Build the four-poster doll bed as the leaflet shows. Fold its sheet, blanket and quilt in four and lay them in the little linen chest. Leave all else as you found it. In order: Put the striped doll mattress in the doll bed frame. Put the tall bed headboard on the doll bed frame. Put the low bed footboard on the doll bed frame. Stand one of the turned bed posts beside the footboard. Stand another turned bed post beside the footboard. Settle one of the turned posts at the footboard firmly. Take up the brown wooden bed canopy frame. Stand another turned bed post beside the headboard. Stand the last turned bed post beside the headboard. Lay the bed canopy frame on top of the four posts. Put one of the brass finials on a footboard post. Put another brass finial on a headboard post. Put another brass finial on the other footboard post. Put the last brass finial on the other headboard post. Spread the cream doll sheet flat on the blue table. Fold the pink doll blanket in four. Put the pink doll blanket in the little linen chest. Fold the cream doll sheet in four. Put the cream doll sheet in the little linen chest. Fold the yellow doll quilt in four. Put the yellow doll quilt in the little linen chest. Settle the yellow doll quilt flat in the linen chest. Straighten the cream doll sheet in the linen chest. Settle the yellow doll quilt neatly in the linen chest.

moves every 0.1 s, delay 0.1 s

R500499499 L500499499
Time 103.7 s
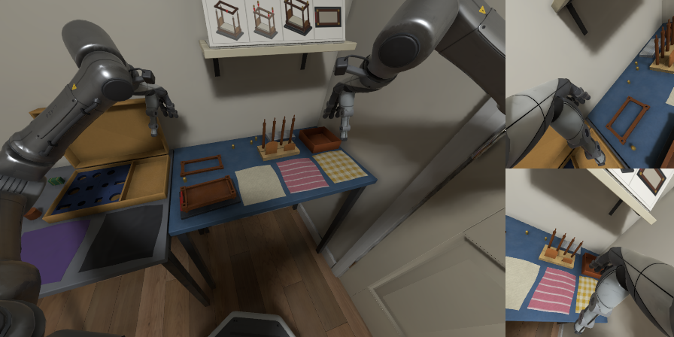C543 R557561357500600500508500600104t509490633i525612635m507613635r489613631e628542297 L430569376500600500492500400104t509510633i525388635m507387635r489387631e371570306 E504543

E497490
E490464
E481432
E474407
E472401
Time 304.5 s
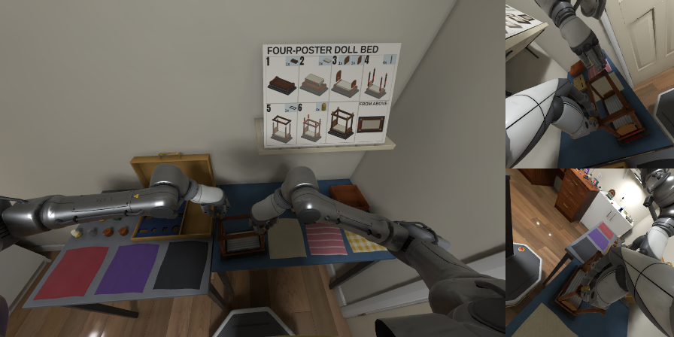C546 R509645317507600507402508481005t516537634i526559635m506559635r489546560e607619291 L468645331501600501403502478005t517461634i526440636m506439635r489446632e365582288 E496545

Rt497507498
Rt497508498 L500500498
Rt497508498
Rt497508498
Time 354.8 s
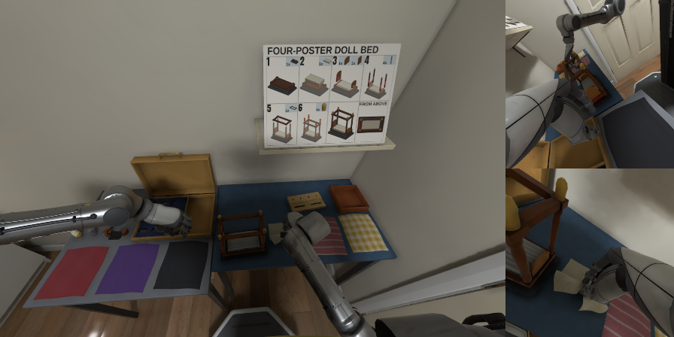C546 R537680328494599486496514599000t518548632i525561635m506557633r489547560e574651232 L431658319501600500400501491028t515471634i525427636m506427635r489426631e349567266 E496545

Rt502520490i497486495
Rt502520490
Rt502521490
Rt502521490
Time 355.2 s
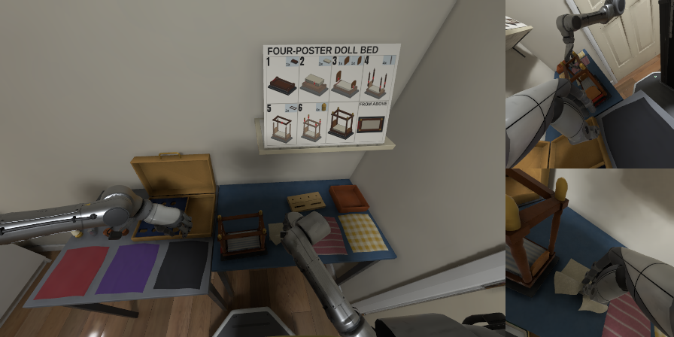C546 R537680328494599486496514599000t518548632i525560635m506557633r489547560e574651232 L431658320501600500400501491028t515471634i525427636m506427635r489426631e349567266 E496545

R501500499t502521490
Rt502521490
Rt502521490
Rt502521490
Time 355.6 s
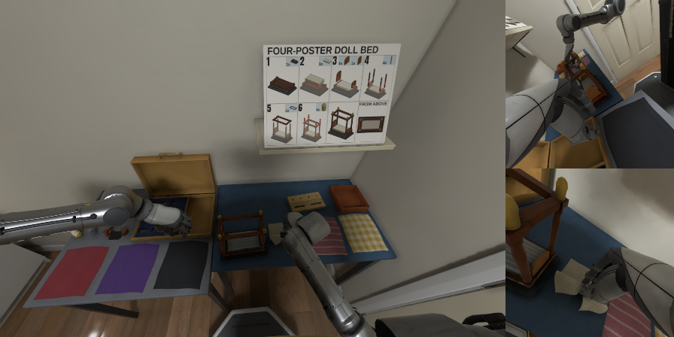C546 R537680328494599486496514599000t518548632i525560635m506557633r489547560e574651232 L431658320501600500400501491028t515471634i525427636m506427635r489426631e349567266 E496545

Rt502521490
R501500497499500500500t502521490
R502501494497500500500t502521490i498486494
R502502491495500499500t502521490
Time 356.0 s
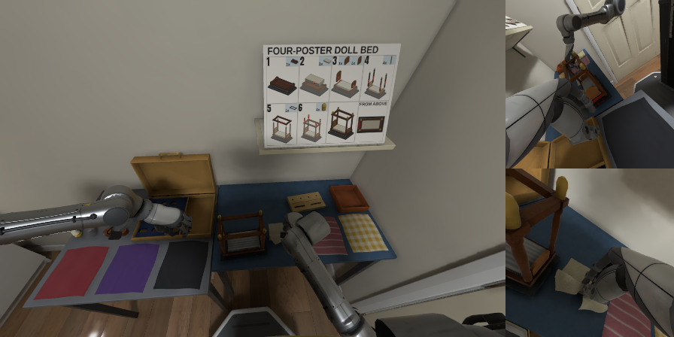C546 R537680327494599484496516599000t518548632i525560635m506557633r489547560e574651232 L431658320501600500400501491028t515471634i525427636m506427635r489426631e349567266 E496545

R503502490494500499500t502521490
R502502490493499499500t502521490m500491496
R503502490493499500500t502521490
R503502490494499500500t502521490e505499505
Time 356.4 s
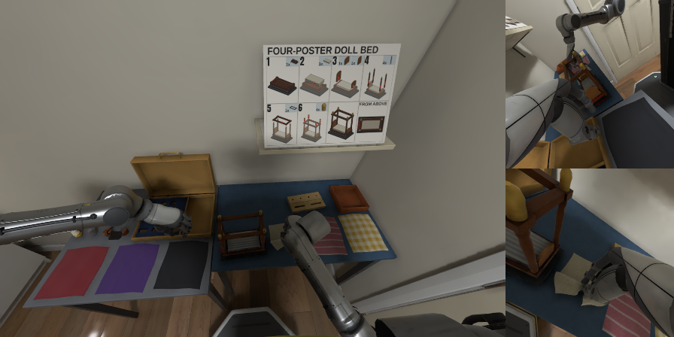C546 R538681322495597475495525597000t518548632i527560635m506557633r489547560e574651233 L431658320501600500400501491028t515471634i525427636m506427635r489426631e349567266 E496545

R503503490494500499500t502522490e509499506
R502505490495500499500t502522490e509498504
R502506491497500499500t502522490
R502507492t502522490
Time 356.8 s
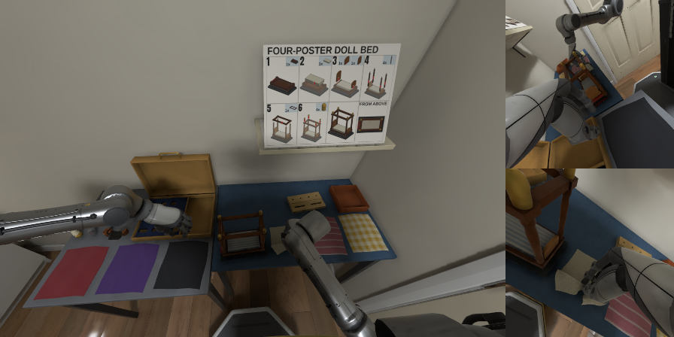C546 R538683318496595469495531595000t518549632i527560635m506557634r489547560e577651233 L431658320501600500400501491028t515471634i525427636m506427635r489426631e349567266 E496545

R502508493500500499500t502522490
R502509493t502522490m499490495
R502509493t502522489i496486494
R501506495t502522489
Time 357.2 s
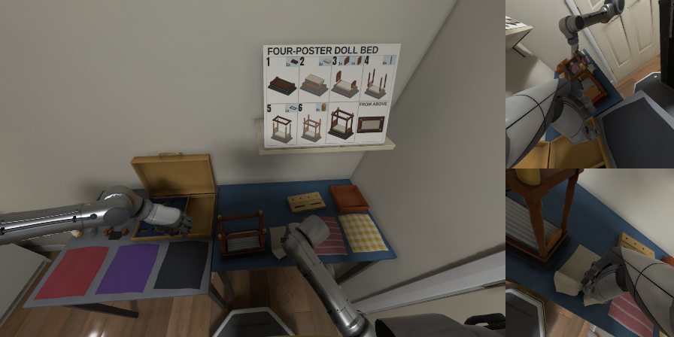C546 R539687316497595469496531595000t518549633i527560635m506557634r489547560e577651230 L431658320501600500400501491028t515471634i525427636m506427635r489426631e349567266 E496545

R501503497t502522489
Rt502522489
Rt502522489
Rt502522489
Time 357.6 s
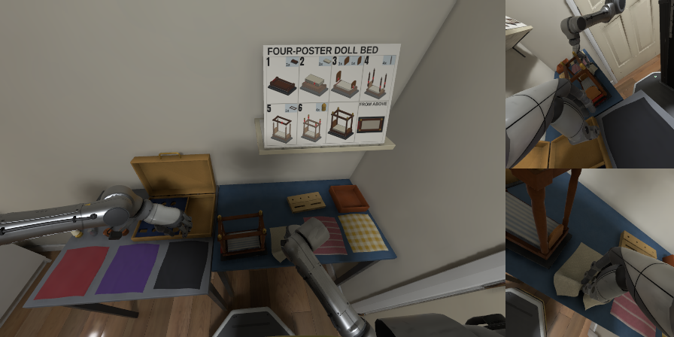C546 R539688315497595469496531595000t518549633i527560635m506556634r489547560e577651229 L431658320501600500400501491028t515471634i525427636m506427635r489426631e349567266 E496545

Rt502522489
R501500499501500500500t502522489
R501502498504500500500t502522489
R501505497507500500500t502522489
R502506496509500500500t502522489
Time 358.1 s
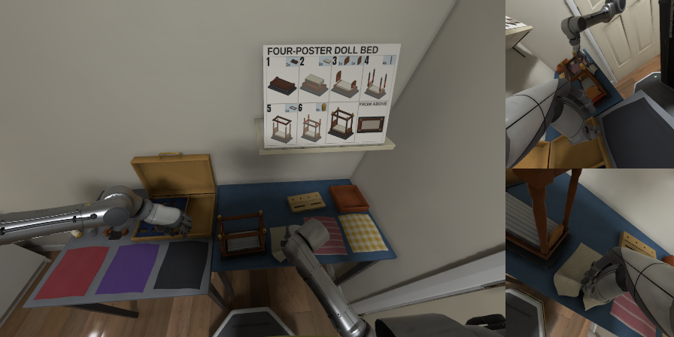C546 R539689315497596472496528596000t518549633i527560635m506556634r489547560e578650226 L431658320501600500400501491028t515471634i525427636m506427635r489426631e349567266 E496545

R502506496510500500500t502522489
R502506496510501501500t502522489
R501507496509501501500t502522489
R501507496509500500500t502522489
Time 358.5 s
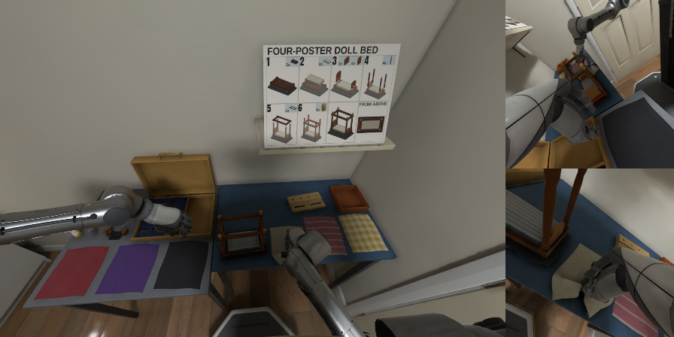C546 R539691315497599485496515599000t518549633i527560635m506556634r489547560e579649218 L431658320501600500400501491028t515471634i525427636m506427635r489426631e349567266 E496545

R501506496509500500500t502522489
R502506496509500501500t502522489
R501506496508500501500t502522489
Rt502522489
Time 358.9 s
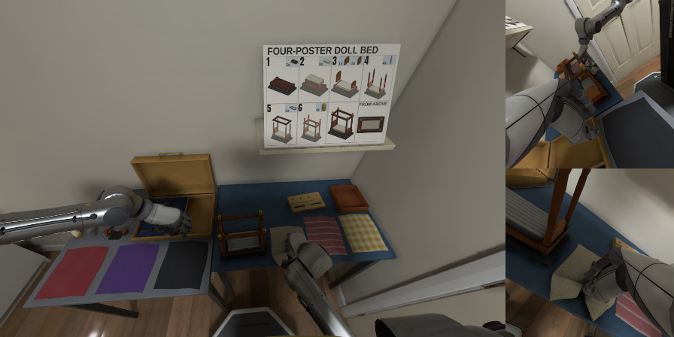C546 R539694314497600497496503600000t518549633i527560635m506556634r489547560e579647210 L431658320501600500400501491028t515471634i525427636m506427635r489426631e350567266 E496545

R501501498502500500500t502522489
Rt502522489
Rt502522489
Rt502522489
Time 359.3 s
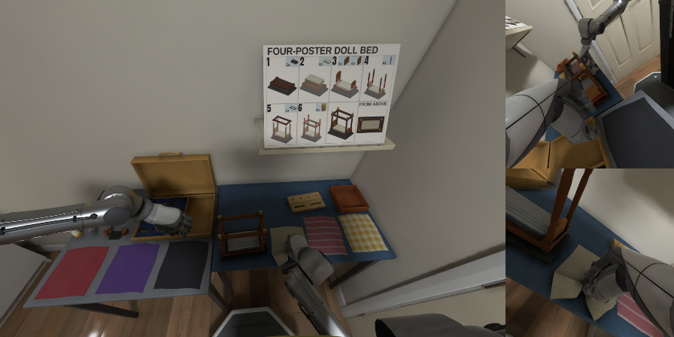C546 R539695314497600500496500600000t518549633i527560635m506556634r489547560e578647209 L431658320501600500400501491028t515471634i525427636m506427635r489426631e350567266 E496545

Rt502521490i496486495
Rt500510495i497494497m501498498r500499503
Rt498492500i498506500m501510501r500499505
Rt496480502i499513500m501517502r500497509
Rt496477502i500513500m501517502r500499506
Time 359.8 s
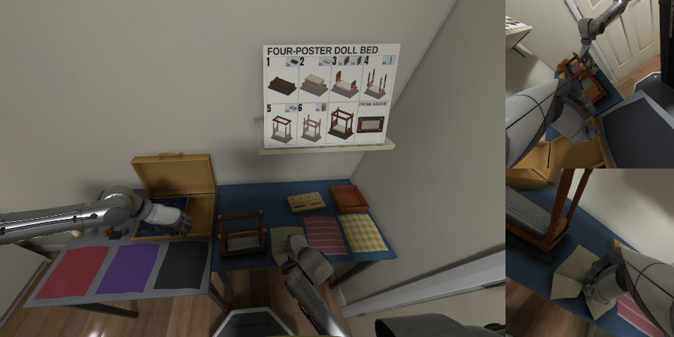C546 R539695314497600500496500600008t517541633i525566635m507566634r489545566e578647209 L431658320501600500400501491028t515471634i525427636m506427635r489426631e349567266 E496545

Rt498486501m500509501r500499505
Ri500503500m500502500r500499503
hold
hold
hold
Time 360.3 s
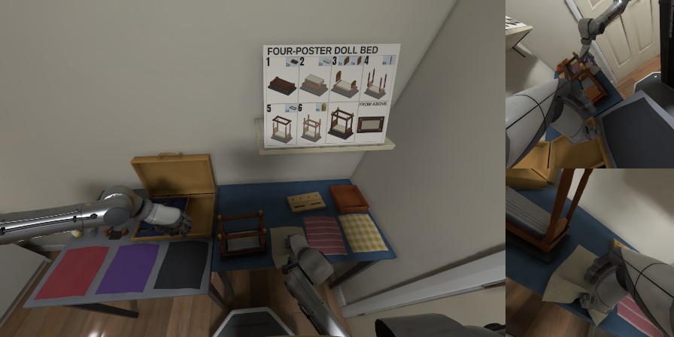C546 R539695314497600500496500600031t515527634i525574635m507574635r489543572e578647209 L431658320501600500400501491028t515471634i525427636m506427635r489426631e349567266 E496545

hold
R500500501
R500501502
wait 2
R501500499
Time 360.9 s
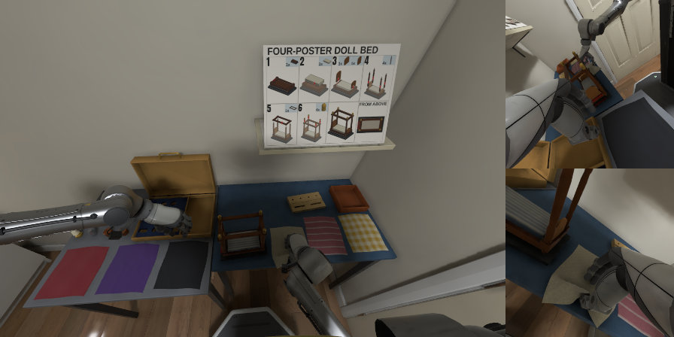C546 R539695314497600500496500600031t515527634i525574635m507574635r489543572e578647210 L431658320501600500400501491028t515471634i525427636m506427635r489426631e350567266 E496545

R501501499t500498500i500502500m500502500
R501501500
R501500502m500502500
R501500502t500498500i500502500m500503500
R501500502t500498500i500502500
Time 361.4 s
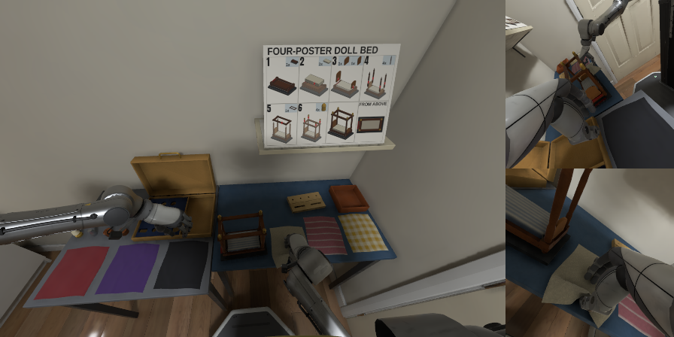C546 R539696315497600500496500600034t514525634i526576635m507576635r489543572e578647210 L431658320501600500400501491028t515471634i525427636m506427635r489426631e350567266 E496545

R500501502t499496500i500504500m500504500
R500501502t500498500i500502500
R501502502t499496500i500504500m500507501
R501502502t500498500m500505501
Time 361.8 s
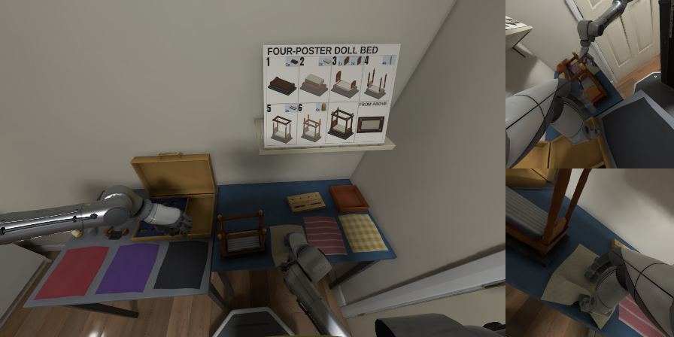C546 R539696316497600500496500600041t514522634i525579635m507579635r489543572e578647211 L431658320501600500400501491028t515471634i525427636m506427635r489426631e350568266 E496545

R501501502t499495500i500506500m500508501
R501501502i500504500m500506501
Rt499494500i500505500m500509501
R501502501t500498500i500501500
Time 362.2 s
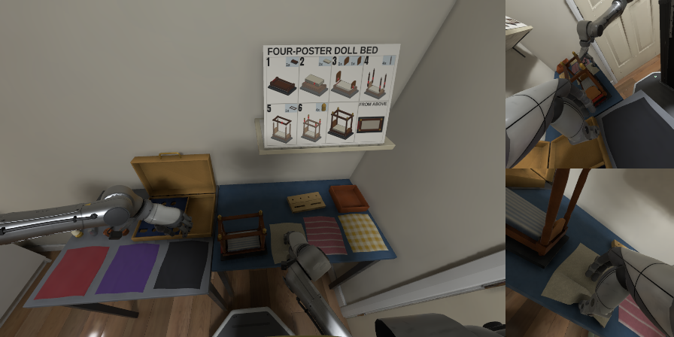C546 R539696317497600500496500600051t513517634i526585635m507584635r489543572e578648212 L431658320501600500400501491028t515471634i525427636m506427635r489426631e350568267 E496545

R501501502t499497500i500503500m500510501
R501501502t500499500i500502500m500507501
R501502502t499496500i500504500m500508501
R501502501
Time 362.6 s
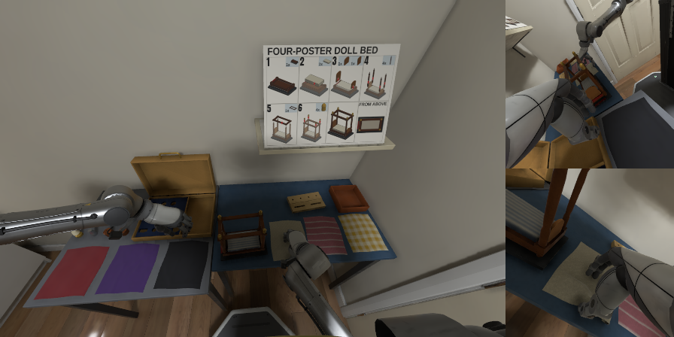C546 R539696318497600500496500600060t513514634i526588635m507592635r489543572e578648213 L431658320501600500400501491028t515471634i525427636m506427635r489426631e350568267 E496545

hold
hold
Rm500502501
hold
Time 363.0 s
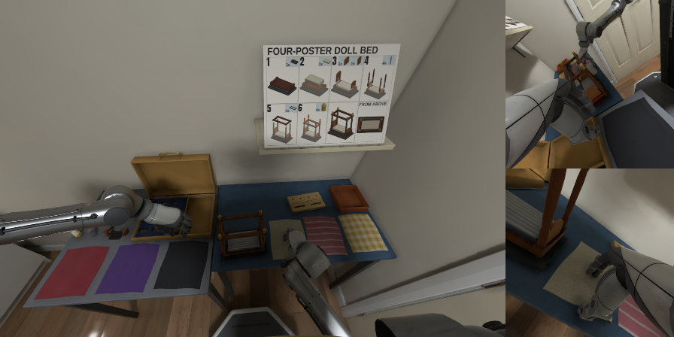C546 R539696319497600500496499600065t512511634i526590635m507594635r489543572e578648214 L431658320501600500400501491028t515471634i525427636m506427635r489426631e350568267 E496545

Rm500501501
R501502499m500500501
Lt500501500i500499500m500501500
R501502499m500500501 Lt499508502i499490502m500507496r499505498
Rm500499501 Lt496521502i496476502m499523476r499520486
Lt495531499i496468499m500525458r500531463
